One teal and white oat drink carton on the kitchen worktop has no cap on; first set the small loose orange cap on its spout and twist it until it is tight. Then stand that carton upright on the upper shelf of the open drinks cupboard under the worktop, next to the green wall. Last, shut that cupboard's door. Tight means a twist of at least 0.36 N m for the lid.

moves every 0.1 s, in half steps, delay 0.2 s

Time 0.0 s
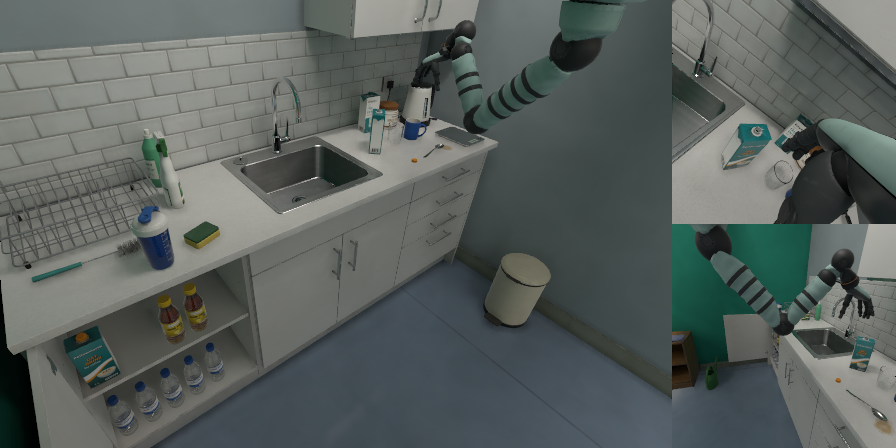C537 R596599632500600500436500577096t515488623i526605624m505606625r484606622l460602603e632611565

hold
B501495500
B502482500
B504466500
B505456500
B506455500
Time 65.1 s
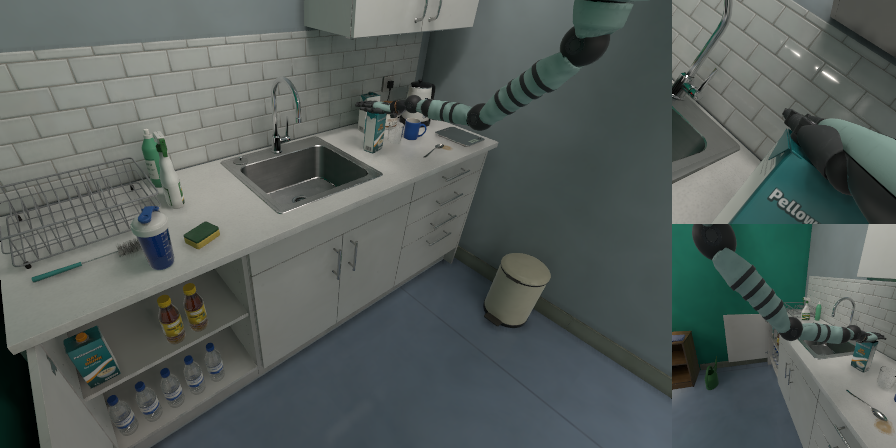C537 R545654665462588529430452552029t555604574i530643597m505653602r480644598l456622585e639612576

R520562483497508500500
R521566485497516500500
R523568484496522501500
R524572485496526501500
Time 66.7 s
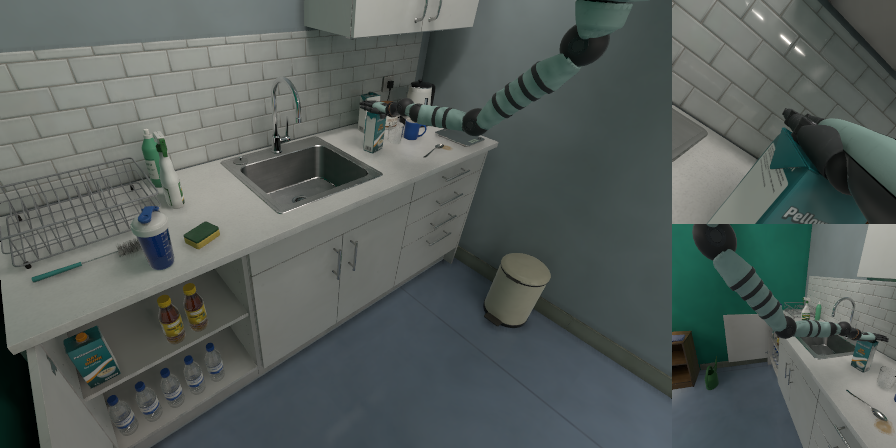C537 R547654667475588541454452575029t555604574i530643597m505653602r480644598l456622585e633614567

R528576487497516497500
hold
hold
R524566488
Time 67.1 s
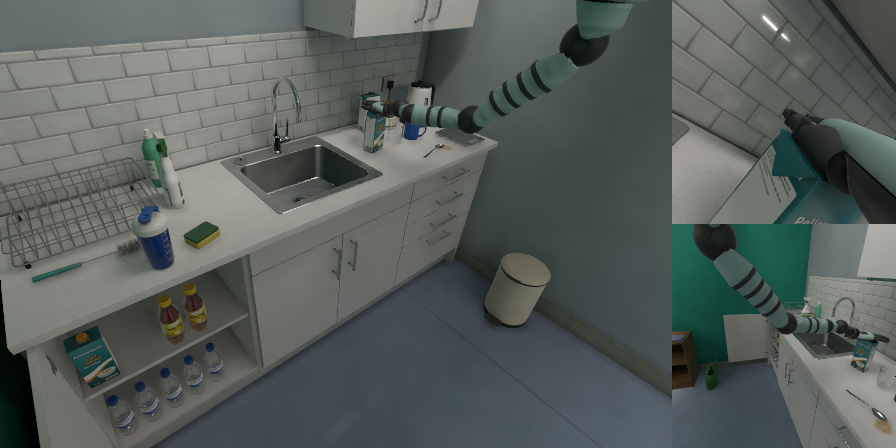C537 R547654668480588544464452580029t555604574i530643597m505653602r480644598l456622585e628612566

R519554492
R515540496
R508524501
R505508503
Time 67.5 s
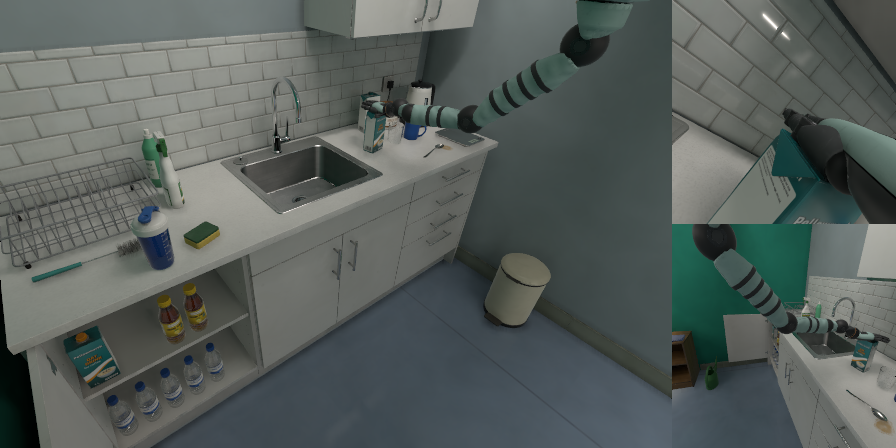C537 R548654667481588543464453580029t555604574i530643597m505653602r480644598l456622585e627611566

R502494506500500503500
R498482504500490503500
R496468501501478502500
R496456495501468502500
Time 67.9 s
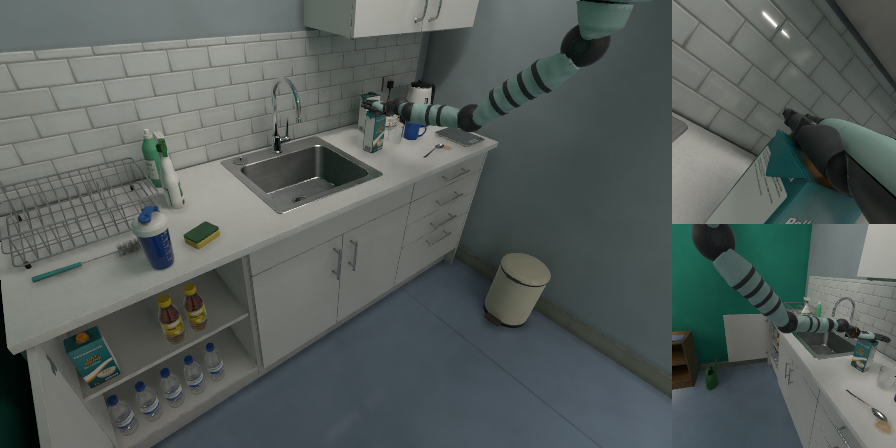C537 R548653668482588543464453581029t555604574i530643597m505653602r480644598l456622585e626610567

R498452494500466500500
R497456497500472500500
R497470497498480501500
R500486497498490501500
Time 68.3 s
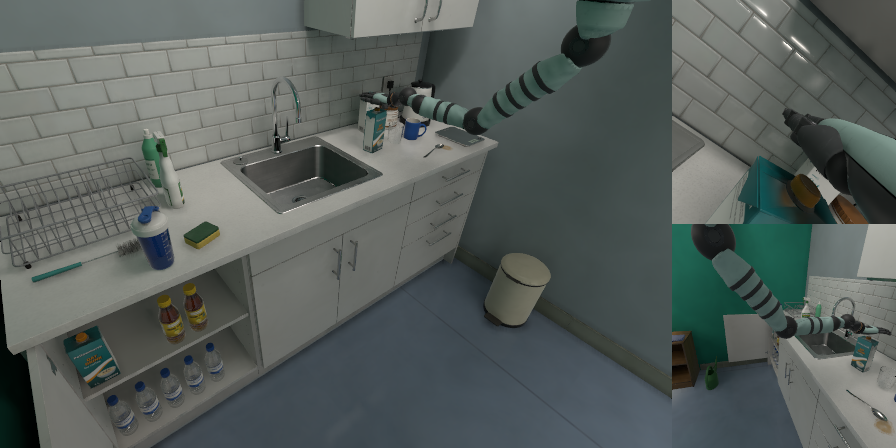C537 R546643667472588538446453570029t555604574i530643597m505653602r480644598l456622585e633613569

hold
hold
hold
R497544497500484500500
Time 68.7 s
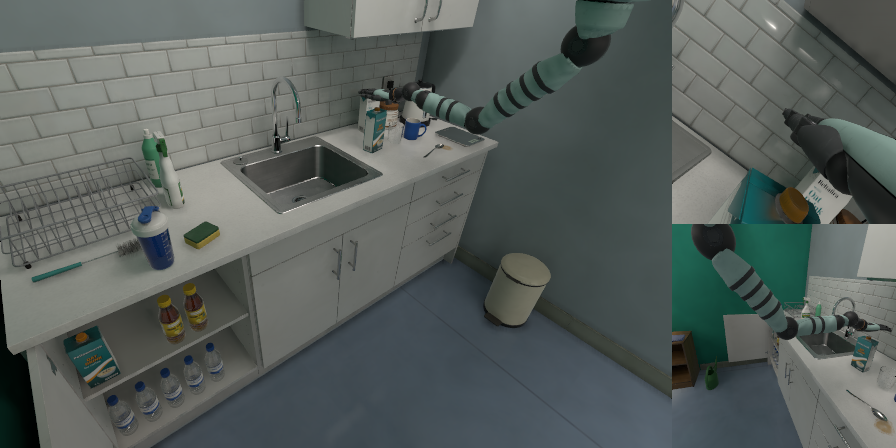C537 R546640667469588535442453567029t555604574i530643597m505653602r480644598l456622585e635613571

R493578495500466500500
R498560491500452500500
R495520488500442503500
R499502493498448501500
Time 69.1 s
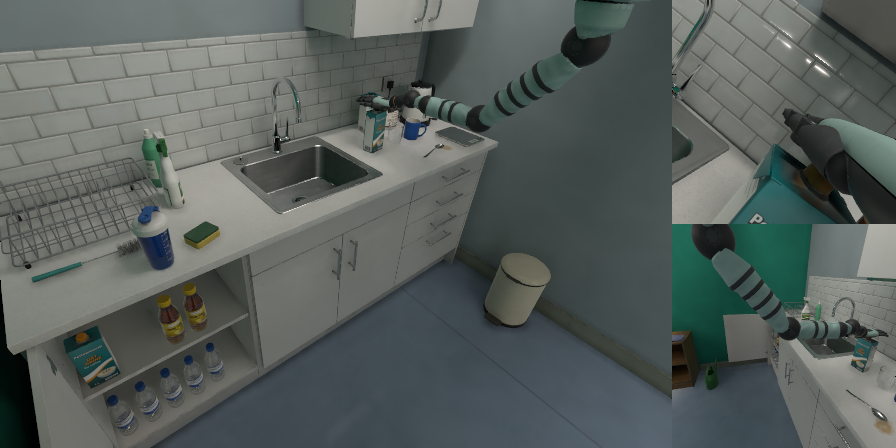C537 R545650666464589530431454556029t555604574i530643597m505653602r480644598l456622585e637612574

R502500493498460501500
R499506493498476501500
R502516496
R502520496
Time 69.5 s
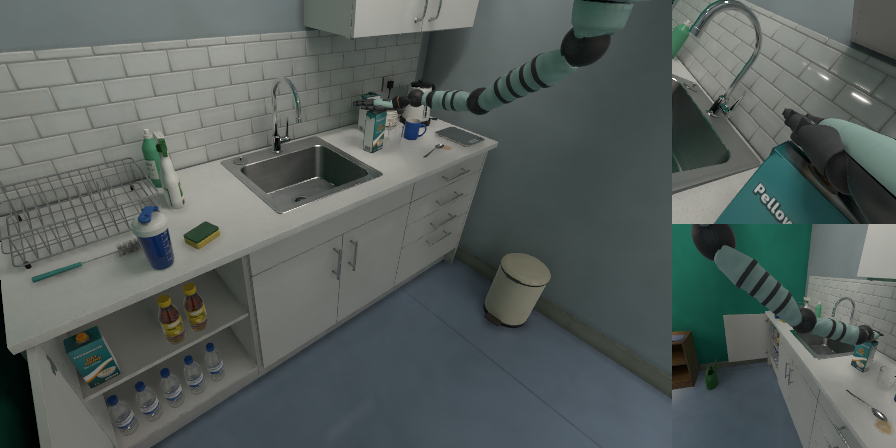C537 R544651663456588517417453529029t555604574i530643597m505653602r480644598l456622585e639601589

R503520497
R506520498
R509528492
R512536490
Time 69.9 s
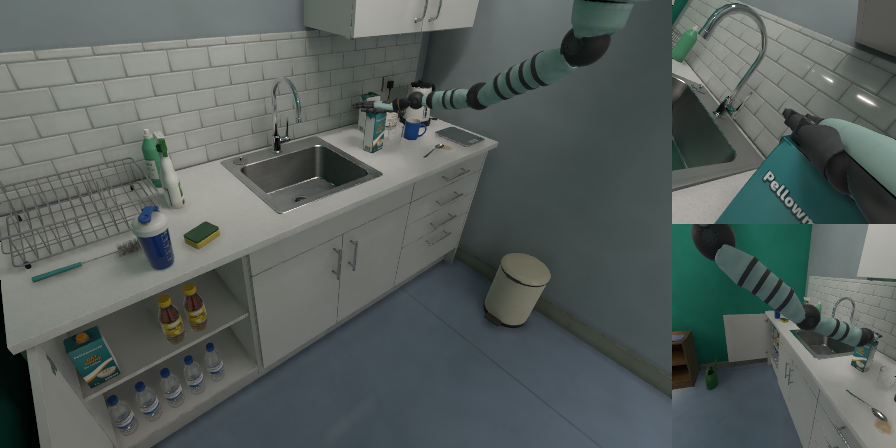C537 R544653663455588516417452528029t555604574i530643597m505653602r480644598l456622585e639598592

R514542489
R517548486
R517552483
R519556485494510499500
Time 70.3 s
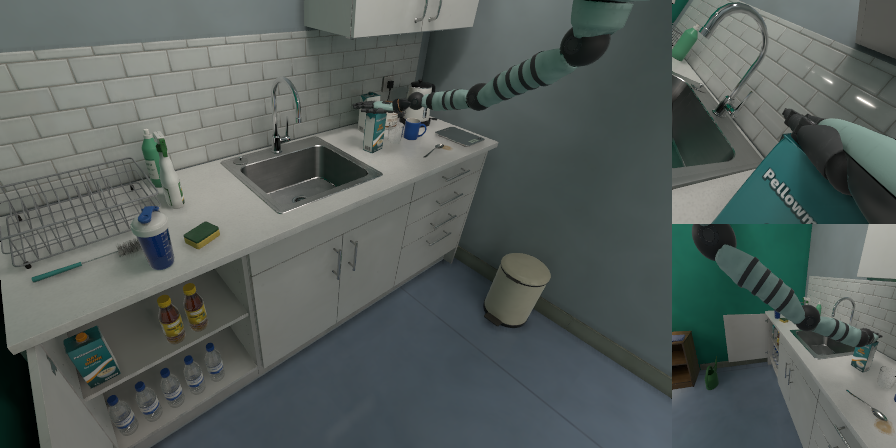C537 R544654663455588517417452527029t555604574i530643597m505653602r480644598l456622585e639598592

R519560485494520499500
R521562485493528501500
R521566488493536501500
R521568488494540502500
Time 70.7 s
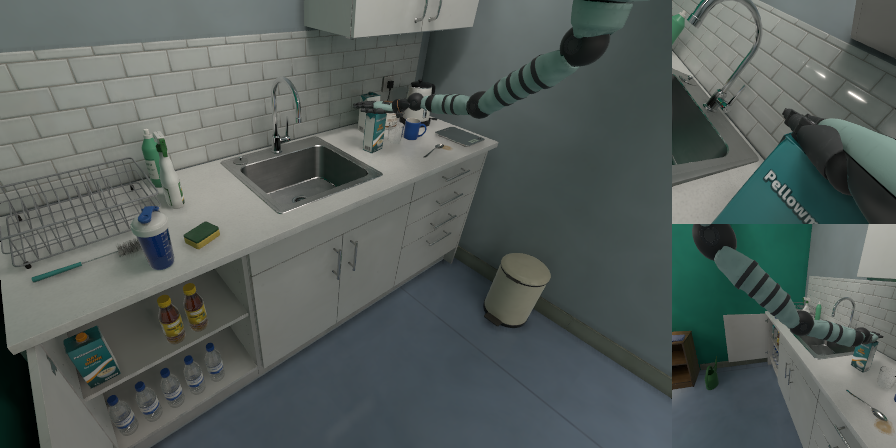C537 R545654664458588522419452535029t555604574i530643597m505653602r480644598l456622585e640604586

R522570489494542502500
R524572488494536499500
R524574488494526499500
R523574487496516501500
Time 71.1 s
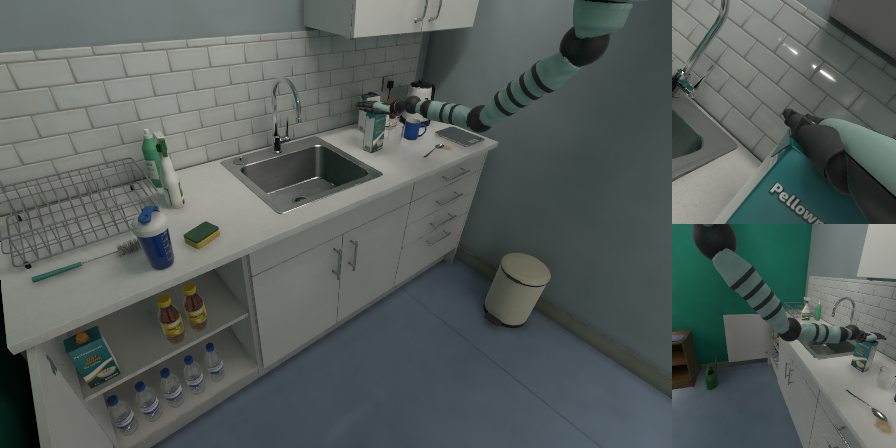C537 R546654665464588532433452556029t555604574i530643597m505653602r480644598l456622585e639613574

hold
hold
R523574487494512499500
R524574488494522499500
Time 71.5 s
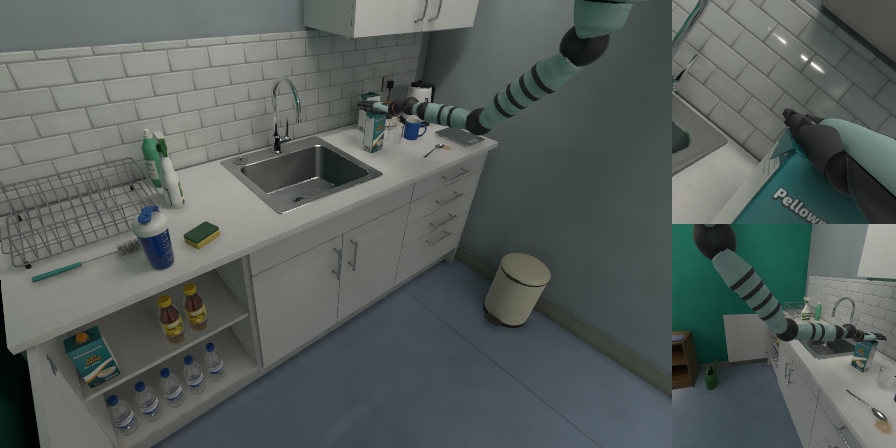C537 R546654666467587535438452561029t555604574i530643597m505653602r480644598l456622585e638615571

R525576490496530501500
R526576491496538501500
R528576493496542501500
R529576494496542498500
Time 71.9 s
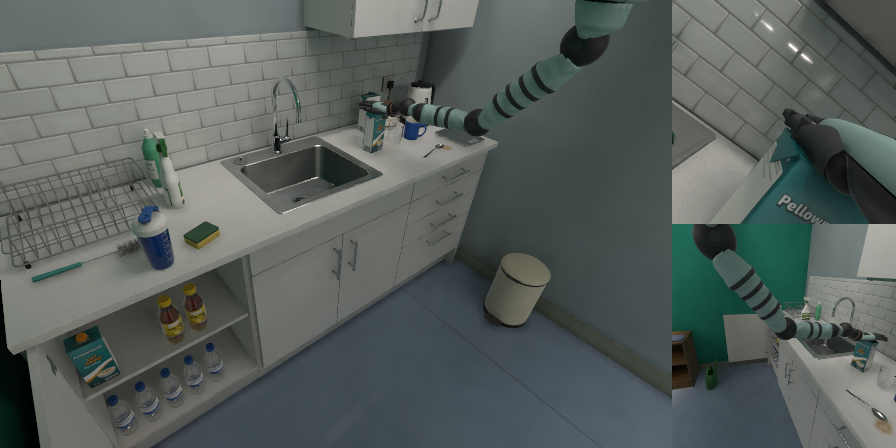C537 R546654666472587540448451570029t555604574i530643597m505653602r480644598l456622585e635615568

R531574493496542498500
R533572493496540498500
R535572492497534497500
R534570490497526497500
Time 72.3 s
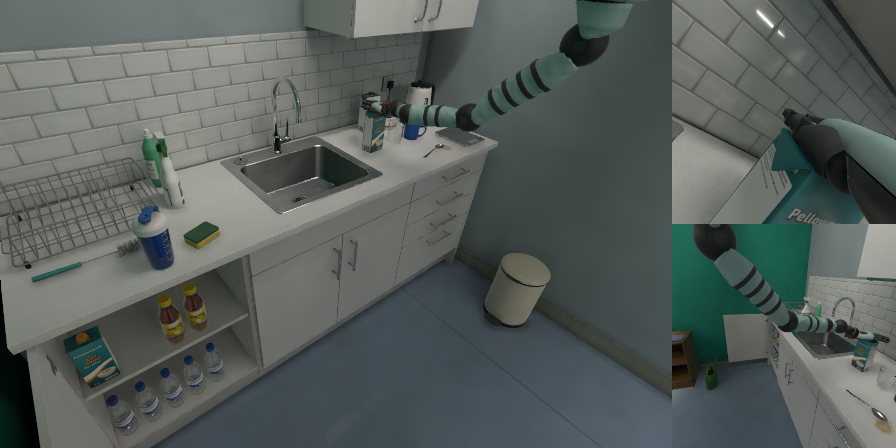C537 R547654668483588545471452582029t555604574i530643597m505653602r480644598l456622585e625610566

R534570488497516497500
hold
hold
R532560489
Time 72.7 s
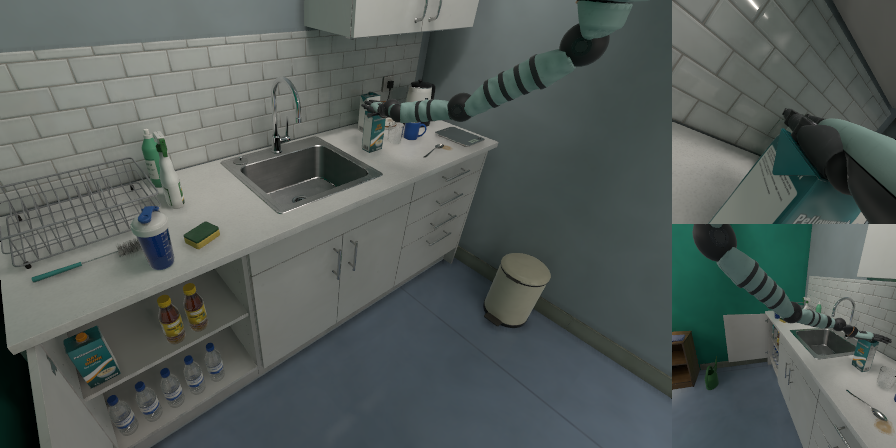C537 R547654669489588547481452586029t555604574i530643597m505653602r480644598l456622585e616602568

R529550491
R523536497
R517522502
R513508503
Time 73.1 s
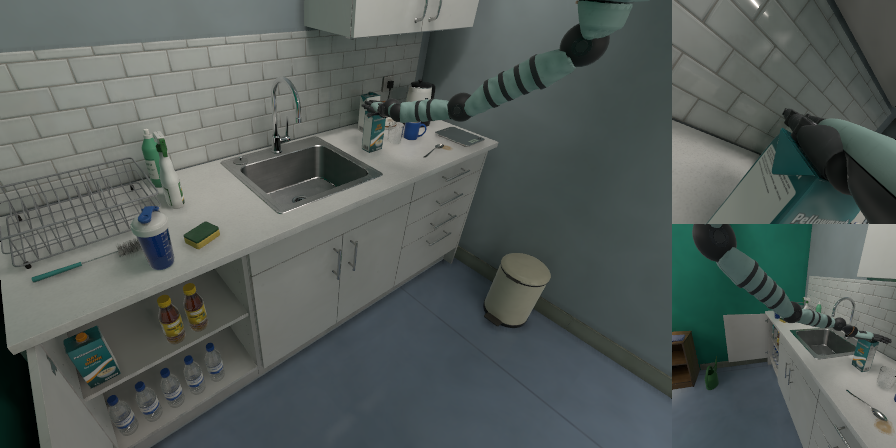C537 R548654669490588546481453586029t555604574i530643597m505653602r480644598l456622585e616601568

R508494504500502503500
R503482503500488503500
R497472500501474502500
R499470496501468502500
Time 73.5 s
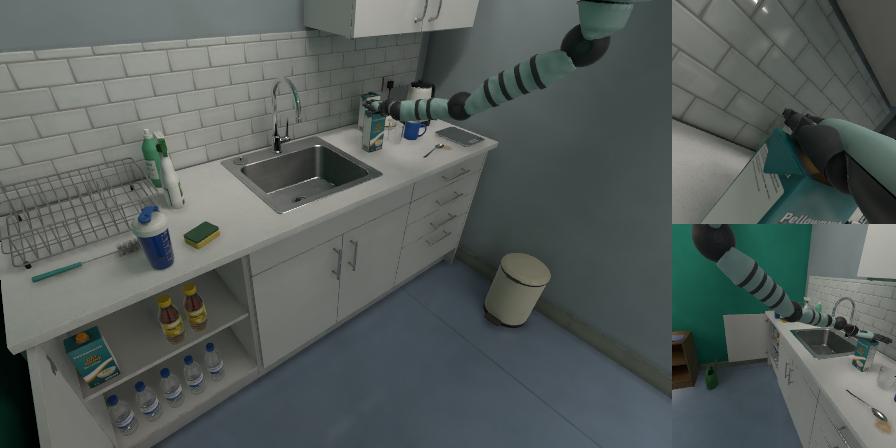C537 R548652669490589545481454587029t555604574i530643597m505653602r480644598l456622585e615600568

R495472494500464503500
R495474494501462502500
R495476494501460502500
R495478494500458503500
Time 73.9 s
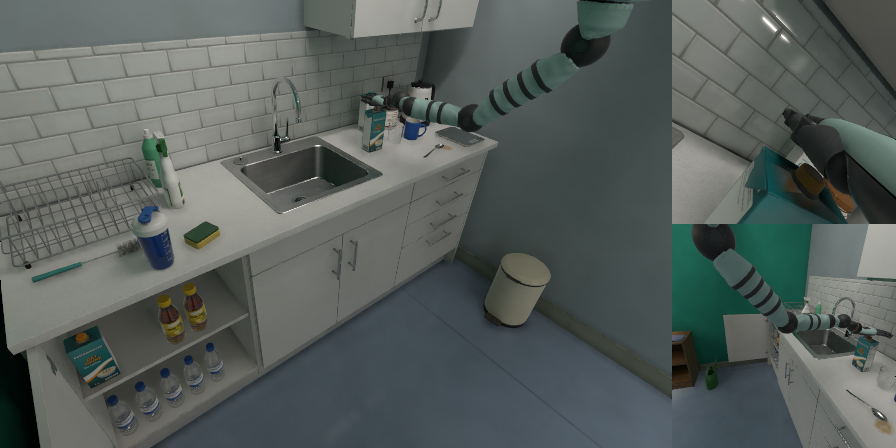C537 R547646668479588542460453579029t555604574i530643597m505653602r480644598l456622585e627610567

R496478495498460501500
R498482494498466501500
R497488497498480501500
hold
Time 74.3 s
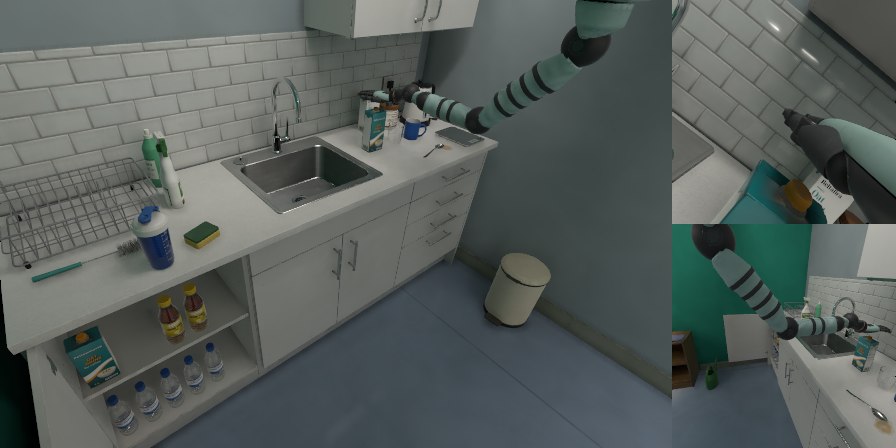C537 R546641666468588534439453563029t555604574i530643597m505653602r480644598l456622585e635613571

hold
hold
hold
hold
B501495500
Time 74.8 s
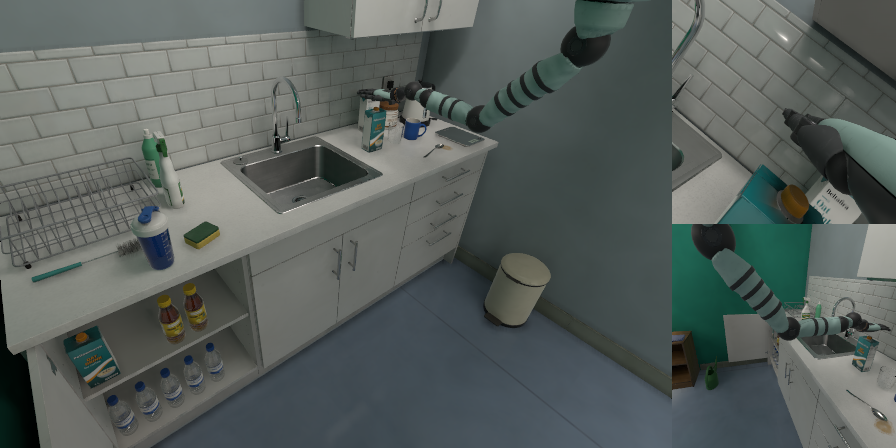C537 R546640666466588532435453560029t555604574i530643597m505653602r480644598l456622585e637613574

B502483500
B504468500
B505455500
B503448500
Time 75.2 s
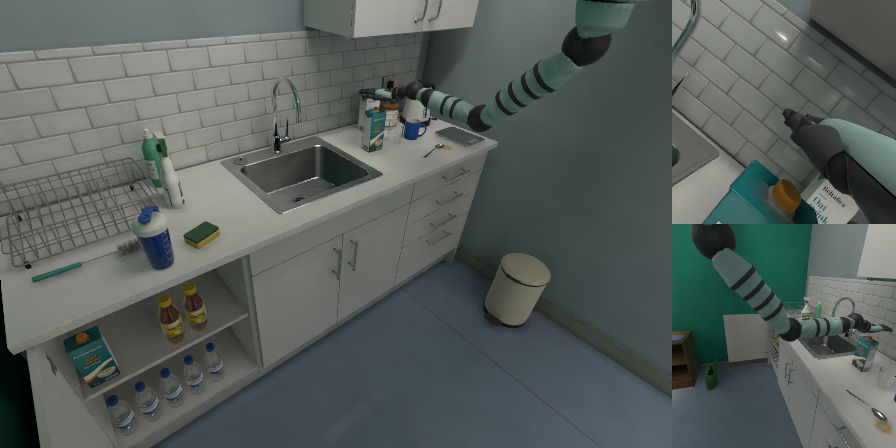C537 R548640669466588532435453560029t555604574i530643597m505653602r480644598l456622585e639613576

B501447500
B499452499
B499463499
B500478500
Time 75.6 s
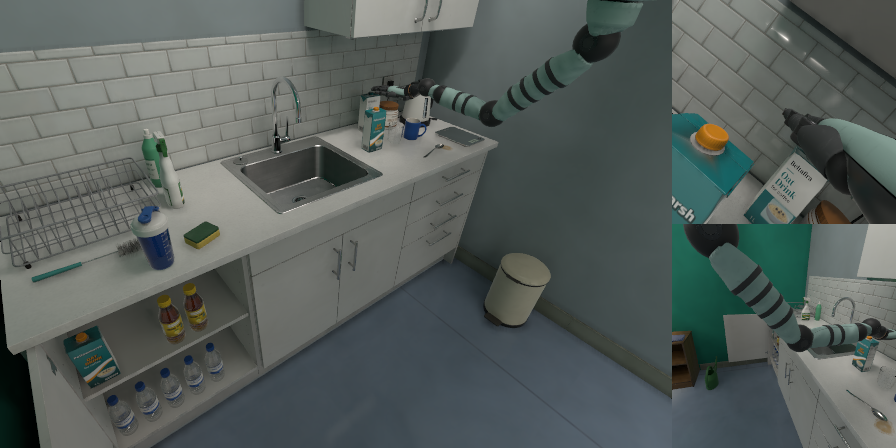C537 R565640685466588532435453560029t555604574i530643597m505653602r480644598l456622585e655613591

hold
hold
hold
hold
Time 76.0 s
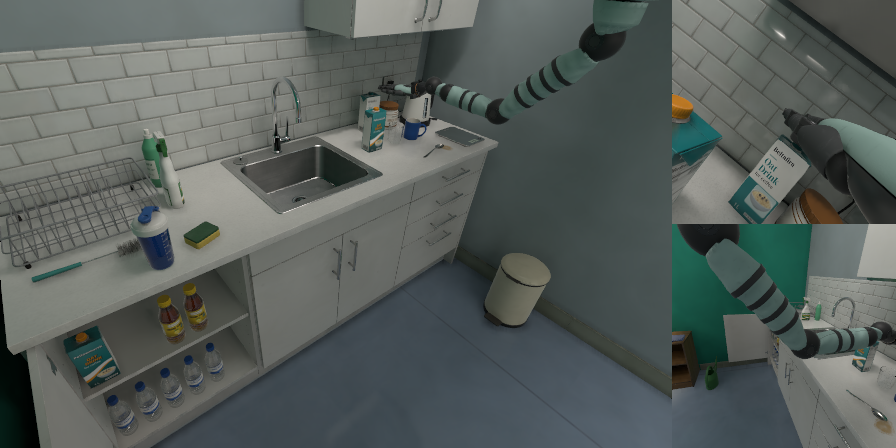C537 R572640690466588532435453560029t555604574i530643597m505653602r480644598l456622585e664613598

hold
hold
R507498499492500512500
R513498497482502525500
R522500495472502536500
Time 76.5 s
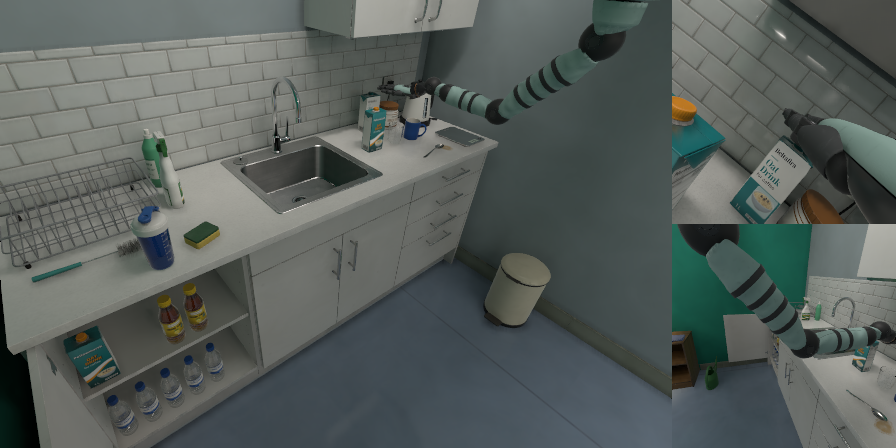C537 R571640690466588532435453560029t555604574i530643597m505653602r480644598l456622585e663613597

R521500488463500543500
R517506483453498544500
R505516478447494536500
R494522477443492529500
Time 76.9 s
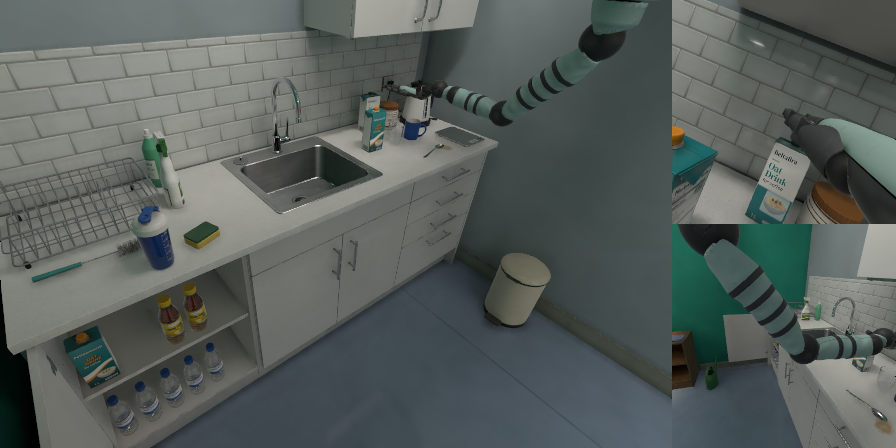C537 R574639688448583519446451568029t555604574i530643597m505653602r480644598l456622585e670615599

R487526475439492524500
R486524470438494520500
R487516472442494514500
R491510476455494509500
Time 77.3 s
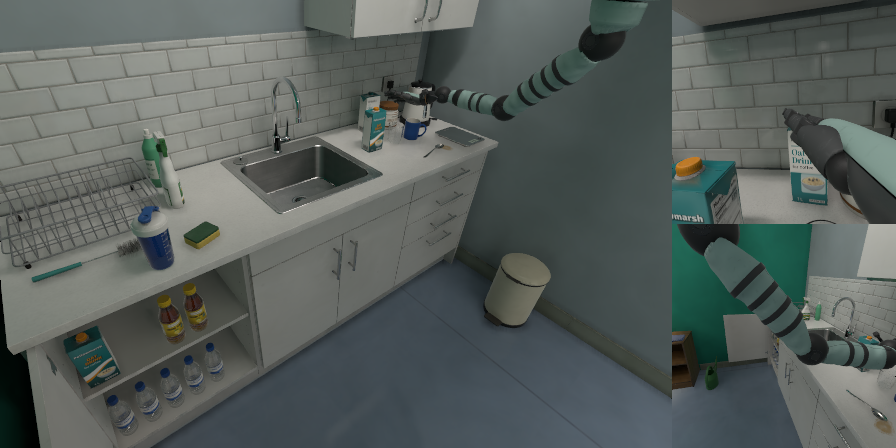C537 R573643681427565481454473584029t555604574i530643597m505653602r480644598l456622585e672610607

R496502485471496506500
R500502490485498504500
R500500497496500501500
hold
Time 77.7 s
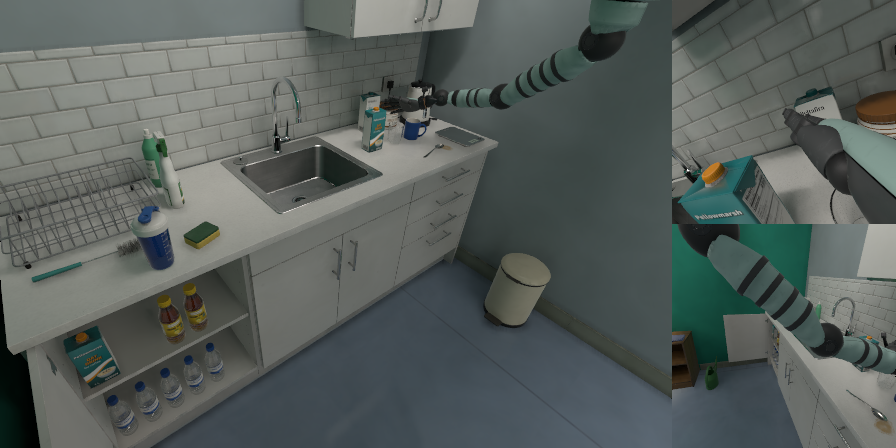C537 R571645675423548458452499588029t555604574i530643597m505653602r480644598l456622585e670602614

R500500500
hold
hold
Rt510493504i499495505m500498502
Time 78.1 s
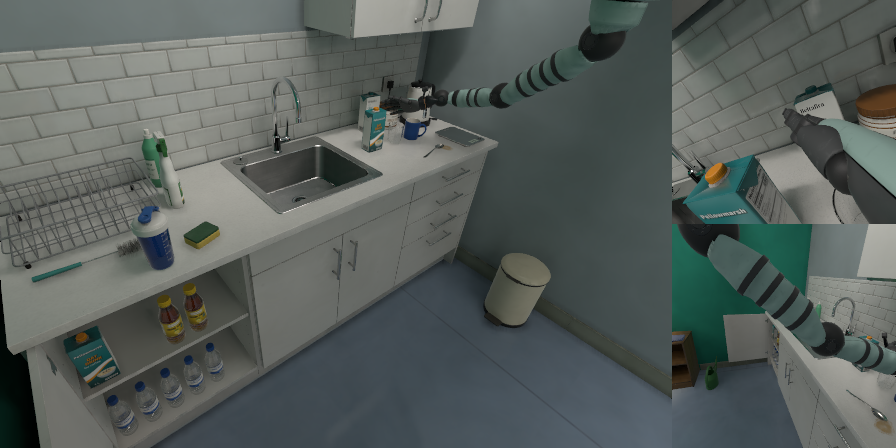C537 R571645674423547457452500588029t555604574i530643597m505653602r480644598l456622585e670602615

Rt523468520i498484515m500487511r501495506l500499502
Rt515439538i497476520m500472518r502486512l502494508
Rt481415545i497470520m500469517r503472520l503487513
Rt441415531m500471512r503470517l503485514
Rt449443513i499486507m500480506r502479510
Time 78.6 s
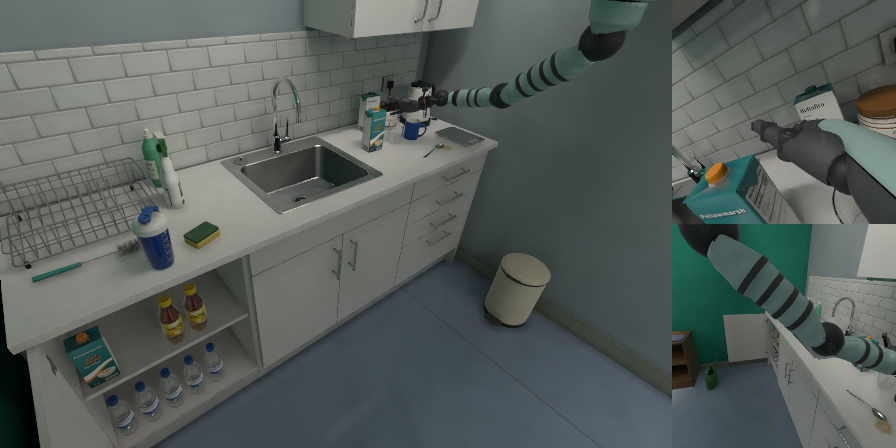C537 R571645674423547457452500588052t576562602i528624615m505633617r481635607l457619590e670602614

Rt467471499m500488502r501488504
Rt487489497i500498501l501495503
R496500498t493501500i499495501m500496500r500496501l501495503
R481504490t497507500i499492501m500494500r501494501l501494504
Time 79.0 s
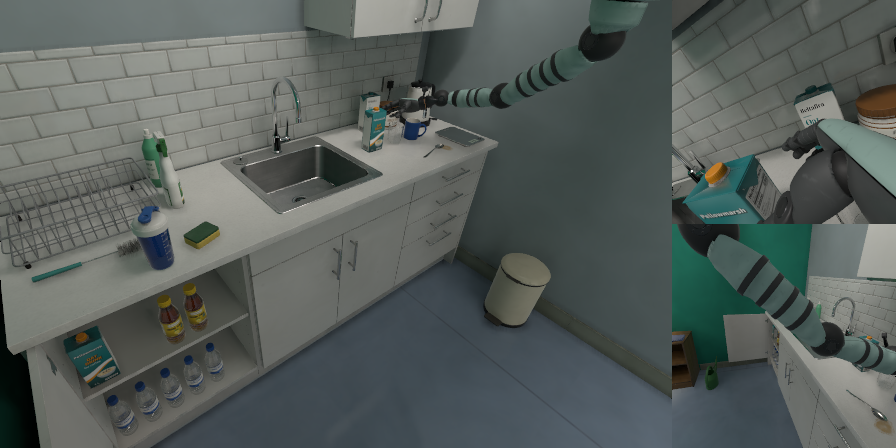C537 R571645674423547457452500588096t520491624i526606624m505607625r484607621l459606601e670602614

R463508481t499510501i499490501m500491501r501492500l501493504
R454508476t500511500i499490500m500490500r501490500l502492504
R450508474t500510500i499490500m500490500r501490500l502492503
R447508471t500511500i499490500m500490500r501490500l502492503
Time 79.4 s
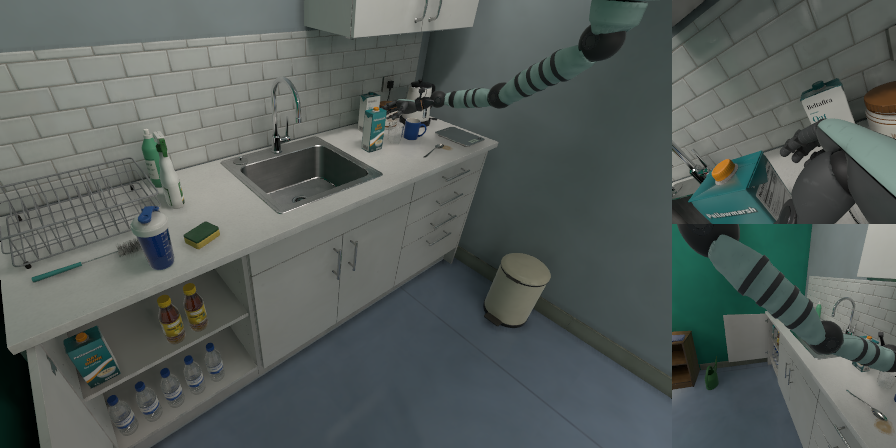C537 R565646672423547457452500588084t515498625i525596626m505599625r485599622l461597606e668602614

R447506471t500511500i499490500m500489500r501489500l502492502
R454506476t500510500i500502500m500489500r501489500l502492501
R464506478t500503500m500489500r500501500
R480502488t500504500i500497500m500501500r500499500
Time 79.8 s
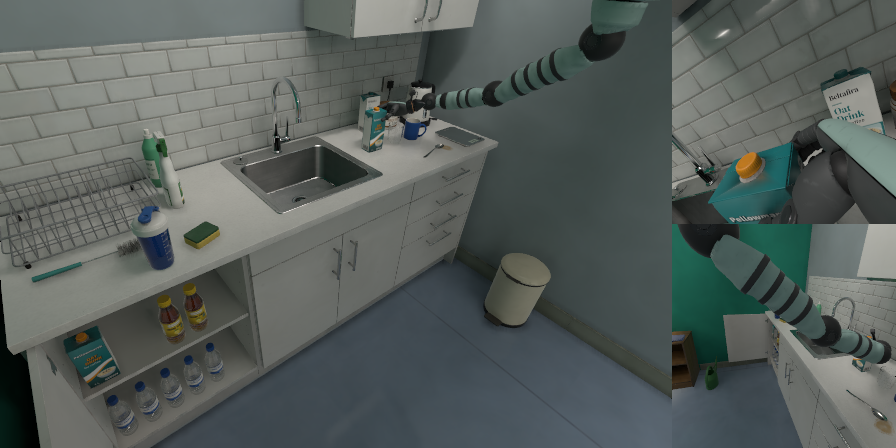C537 R554647666423547457452500588059t515511625i524584626m505586625r486587622l464586609e661600612

Rt501516498i499489499m500501499r500498500
R498500501t502527496i499484499m500499499r500497500l500499500
Ri499487499m500495499r500497500l500498500
Rt501525495i499484498m500491499r500496500
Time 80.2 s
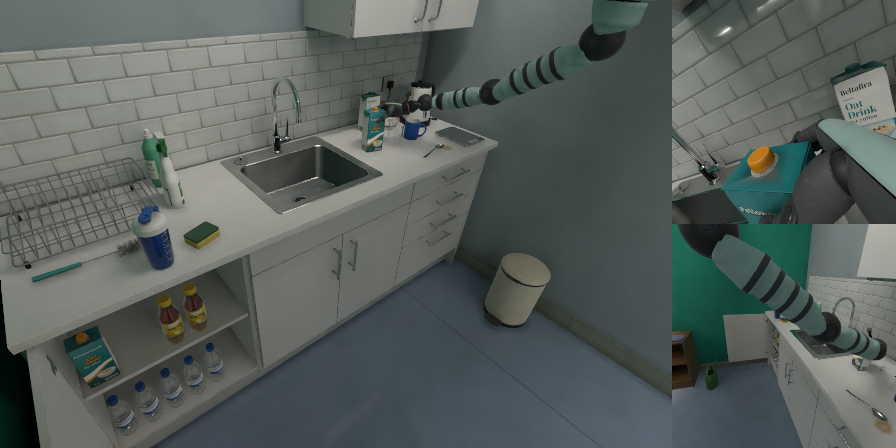C537 R551648664423547457452500588056t515513624i524584625m505584625r486584622l465582609e657598611

Ri499483498l500498500
Rt501525495
Rr500496500l500498500
hold
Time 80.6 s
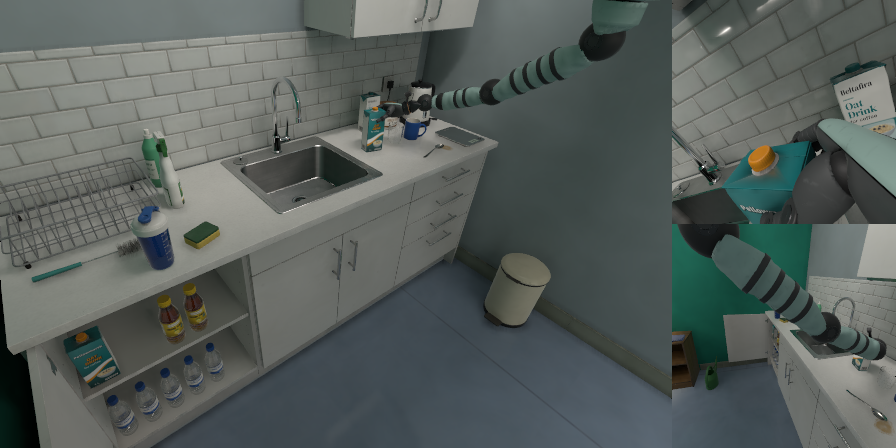C537 R550648664423547457452500588053t515515624i524583625m505583625r486582622l465581609e657598611

hold
R500480500
R500460497
R503450487501504502500
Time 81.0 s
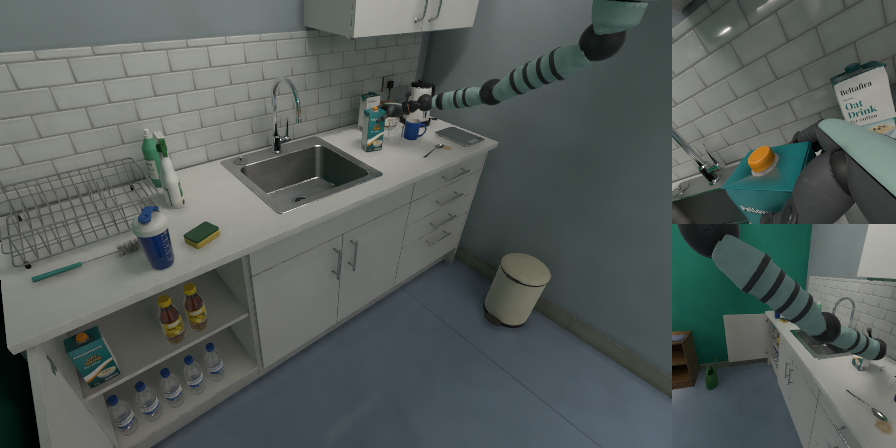C537 R551648664423547457452501588053t515514625i524582625m505582625r486582622l465580609e657598611

R507450476501506502500t505525495i499487499m500494499l500497500
R512462464501508502500
R514468457501510502500
R518480441501514502500
